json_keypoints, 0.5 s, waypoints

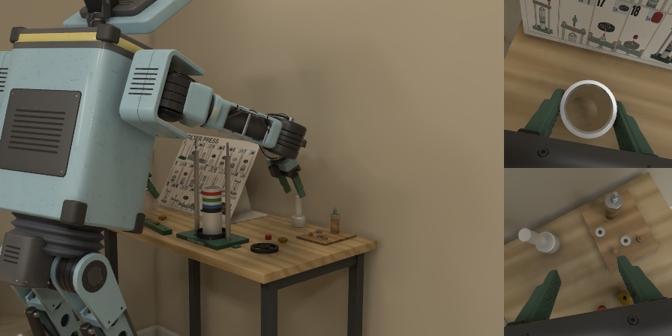R 636 -259 145, 39 -21 -90, -47 -88 0, 72. L 588 295 86, 59 -15 -79, -25 -97 0, 59. Base. Camera -1219 -1277 570, 83 53 -16, 54 -84 0
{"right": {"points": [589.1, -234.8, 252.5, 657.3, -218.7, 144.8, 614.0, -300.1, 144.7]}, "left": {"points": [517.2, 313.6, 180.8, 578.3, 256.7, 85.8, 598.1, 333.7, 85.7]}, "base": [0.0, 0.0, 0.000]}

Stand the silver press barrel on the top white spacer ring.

{"right": {"points": [588.6, -234.8, 252.2, 656.9, -218.9, 144.5, 613.5, -300.3, 144.4]}, "left": {"points": [428.8, 170.8, 256.0, 490.8, 118.5, 160.9, 508.3, 185.9, 160.8]}}
